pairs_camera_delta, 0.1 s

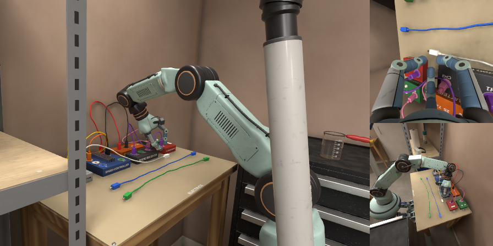R -105 94 1062, 45 80 39, -79 56 -24, 21, tips 0 -19 147, 17 10 147, -15 8 146. Base. Camera 356, 8 -98 -19

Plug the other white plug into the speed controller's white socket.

position x=+0 y=+5 z=+1 rotation rx=-0.1 ry=+0.2 rz=-0.3 grip=+1 thumb thumb_x=+0 thumb_y=+0 thumb_z=+0 index index_x=+0 index_y=+1 index_z=+0 middle middle_x=-1 middle_y=+2 middle_z=+1 | base forward=+0 left=+0 turn_left=+0.0
